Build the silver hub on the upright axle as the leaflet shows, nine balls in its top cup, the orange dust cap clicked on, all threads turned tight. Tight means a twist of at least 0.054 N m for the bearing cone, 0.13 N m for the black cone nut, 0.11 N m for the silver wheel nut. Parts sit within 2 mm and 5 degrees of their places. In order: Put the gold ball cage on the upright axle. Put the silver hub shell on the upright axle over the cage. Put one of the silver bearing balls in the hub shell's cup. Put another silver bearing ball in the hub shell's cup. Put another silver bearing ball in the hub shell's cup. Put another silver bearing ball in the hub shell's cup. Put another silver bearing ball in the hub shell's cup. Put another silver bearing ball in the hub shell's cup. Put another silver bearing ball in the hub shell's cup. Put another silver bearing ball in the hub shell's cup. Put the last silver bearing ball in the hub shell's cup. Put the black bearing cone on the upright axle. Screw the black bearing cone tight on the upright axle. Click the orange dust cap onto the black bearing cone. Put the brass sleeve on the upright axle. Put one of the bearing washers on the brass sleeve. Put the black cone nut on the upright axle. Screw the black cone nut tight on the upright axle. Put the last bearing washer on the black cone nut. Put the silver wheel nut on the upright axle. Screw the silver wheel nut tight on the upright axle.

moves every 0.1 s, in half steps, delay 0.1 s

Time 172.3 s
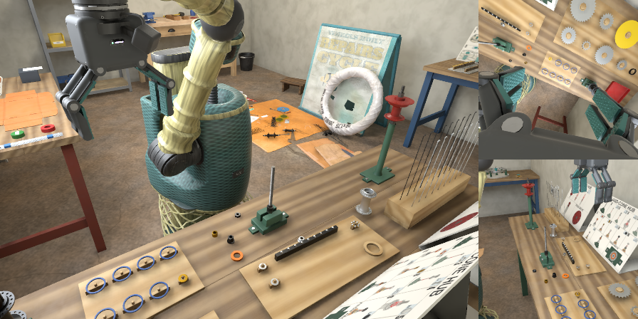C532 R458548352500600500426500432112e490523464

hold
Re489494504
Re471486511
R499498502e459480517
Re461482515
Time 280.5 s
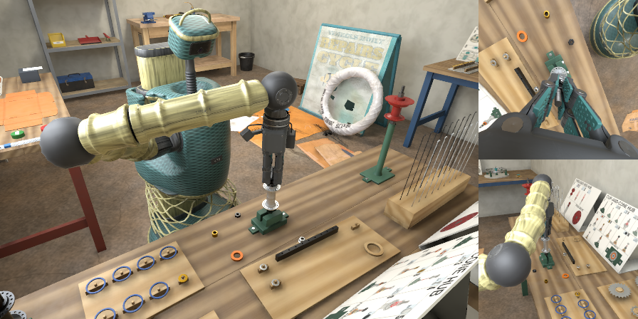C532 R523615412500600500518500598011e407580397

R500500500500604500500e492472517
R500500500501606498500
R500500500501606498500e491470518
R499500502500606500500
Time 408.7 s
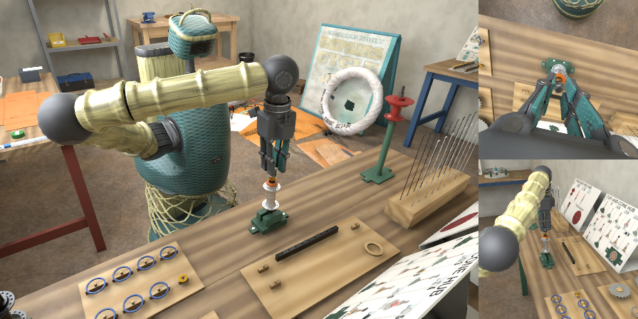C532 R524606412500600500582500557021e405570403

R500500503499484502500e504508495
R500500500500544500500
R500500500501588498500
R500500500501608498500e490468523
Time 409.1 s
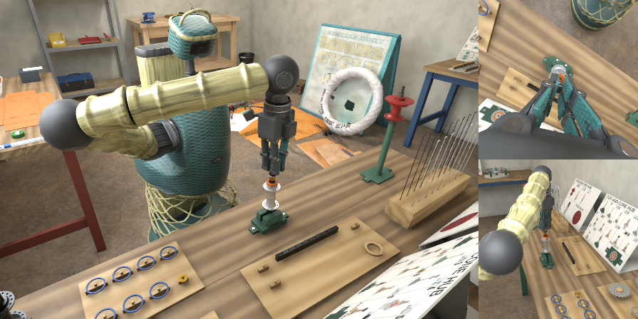C532 R524606412500600500572500569011e406571402

R500500500503612500500
R500500500503614500500e492464527
R499500502500612500500
R499500502500612500500e493460532
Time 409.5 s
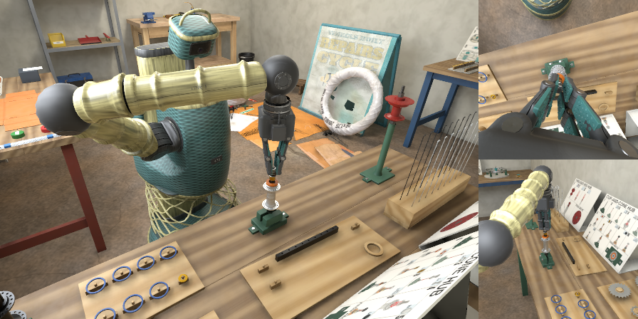C532 R523606412500600501600500495011e404564407

R499500502500610500500
R499500502500612500500e496458535
R499500502500612500500
R499500502503612500500
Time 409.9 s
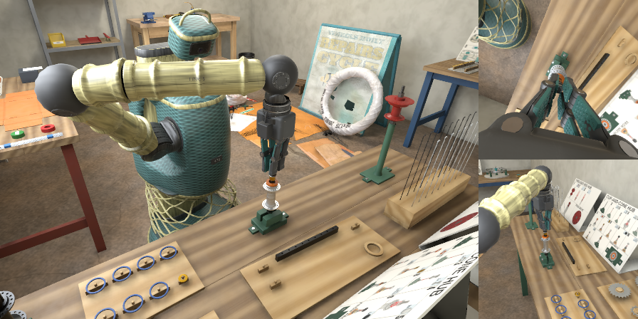C532 R523606412501600500571500430011e402555414

R499500502503610500500e500454546
R499500502502610501500
R500500503500610500500e507452553
R500500503500612500500
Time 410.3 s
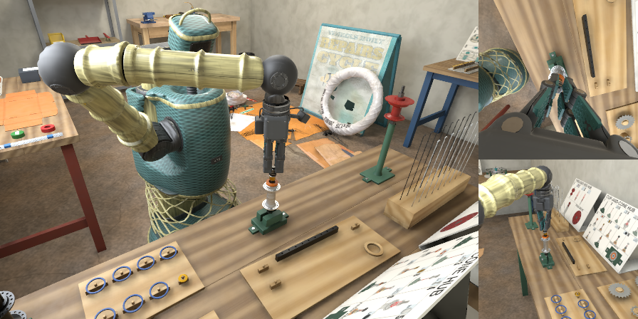C532 R523606412501600501496501400011e403545424

R500500503502612501500e515450562
R500500503502612501500
R500500503502612501500e522450570
R500502503500610500500
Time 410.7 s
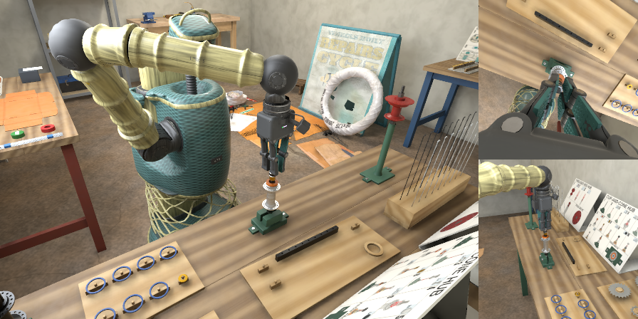C532 R523606412501600500417501444011e405534438

R500502503500612500500e531452580
R502502504500612500500
R502502504502610501500e545456586
R502502504502610501500
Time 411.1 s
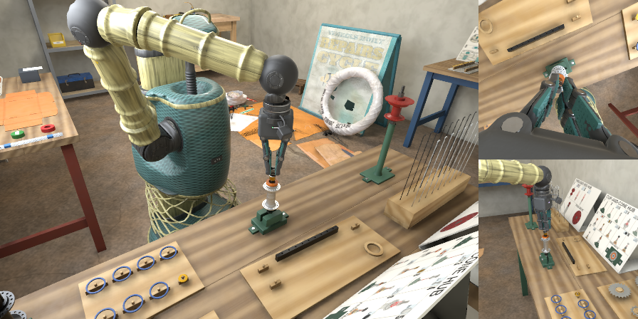C532 R523606412501600499401501513011e412524454

R502502504502610501500e554466590
R502502504500612500500
R502502504500604500510e560478585
R502502504499564502500
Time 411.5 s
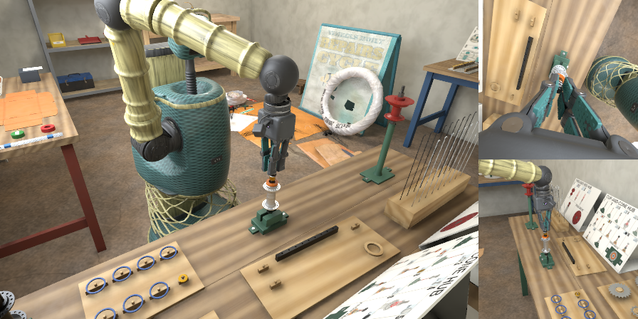C532 R523606412500600500451500587011e423517473

R502502504500522500500
R500502500500504500500
hold
R502500501
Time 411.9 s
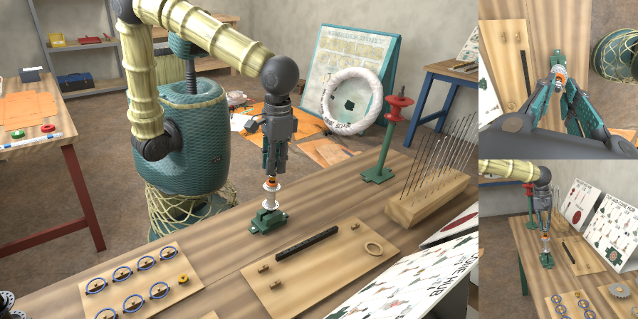C532 R523606412500600500479500598021e428515480

hold
hold
hold
R500500500500454500500
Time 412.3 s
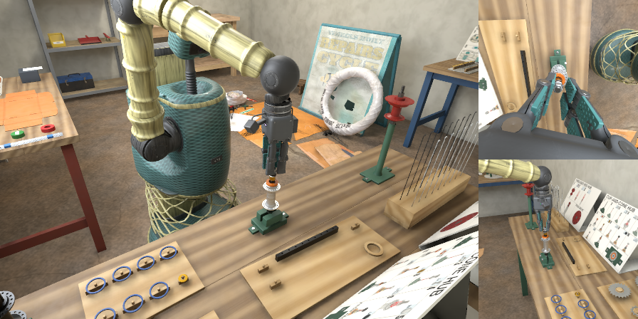C532 R523606412500600500478500598021e428515480

R499500502499408502500e447518425
R497500498499390502500
R500498500500390500500e443532407
R502498501500390500500
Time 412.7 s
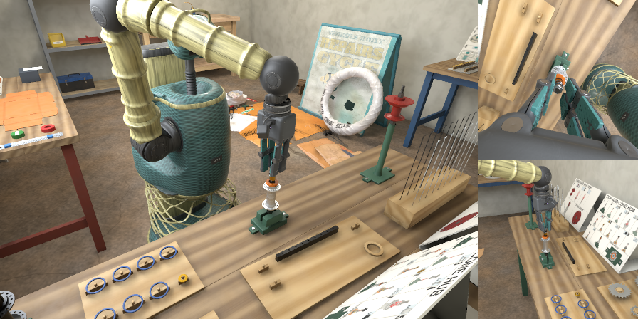C532 R523606412500600499424500565021e420518468

R498500499500388500500e453542410
R499500502499388502500e459548412
R500500500499390502500
R500500500499388502500e470550421
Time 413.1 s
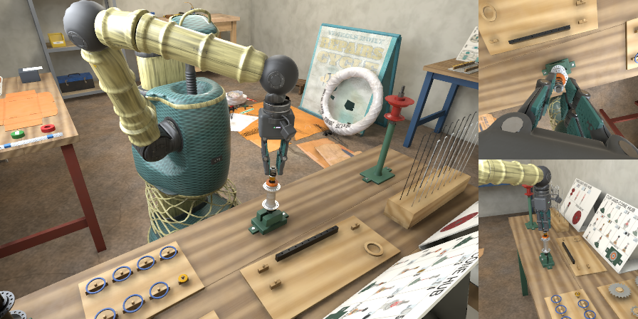C532 R523606412500600499401500488021e409527449

R500500500500388500500
R500500500500390500500e481552430
R500500500499390502500
R500500500499390502500e490552439
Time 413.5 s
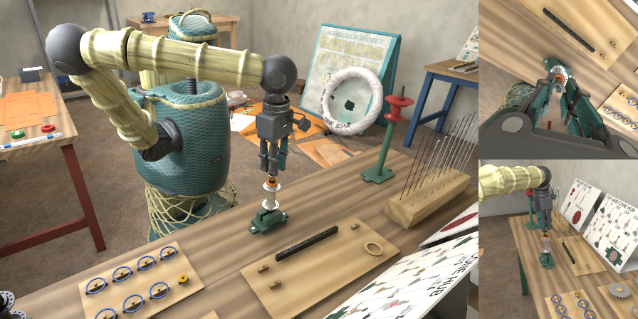C532 R523606412501600499442500419021e404538433

R500500500499388502500
R500502500499390502500e496550446
R502500501499390502500
R500500500500390503500
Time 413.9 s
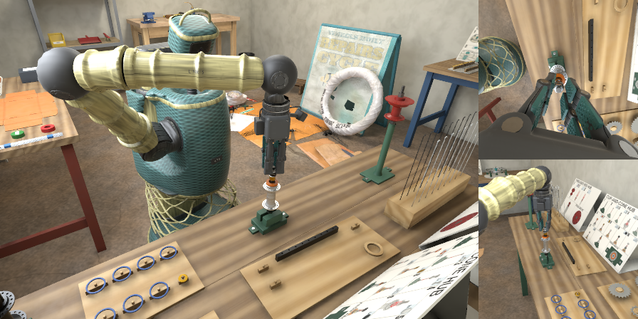C532 R523606412501600499511499401021e402548421

R500500500500388503500e503546457
R502500501500390500500
R503502500500390500500e505544464
R500500500499388502500
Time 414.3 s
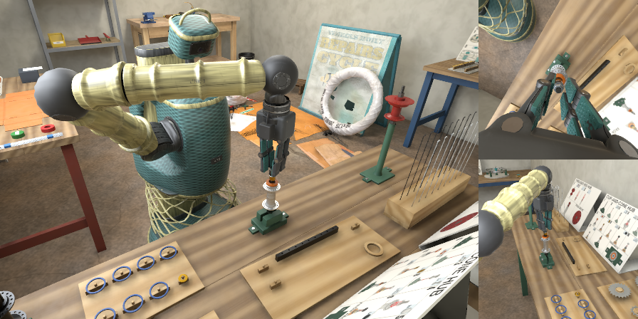C532 R523606412500600500586500449021e403558412

R502500501499388502500e509542469
R502500501500388500500
R501500498499388502500
R502500501499390502500e511536473
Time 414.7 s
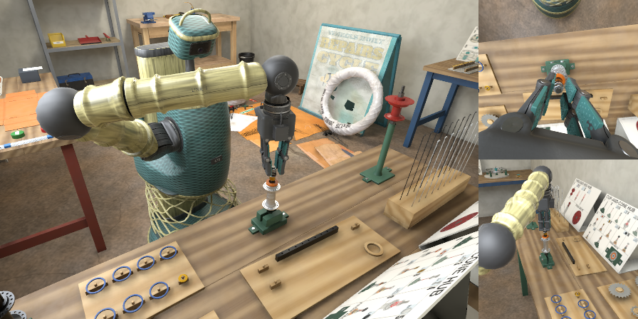C532 R523606412500600501596500529021e404567405

R503500502499398502479
R500502500500436500500
R500500500500484500500
R500498500500542500500
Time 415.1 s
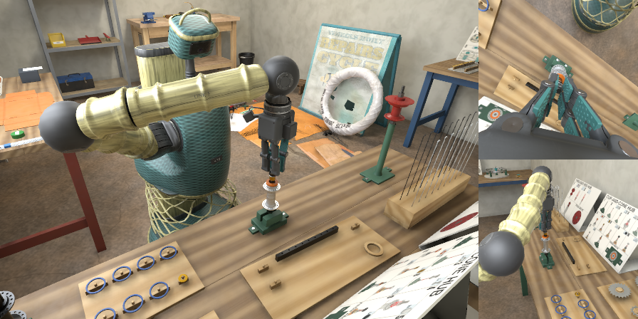C532 R524607412500600500563500577011e406572401

R500498500500588500500e492476517
R500498500501608498500
R499498502501612498500
R499498502500612500500e491462528
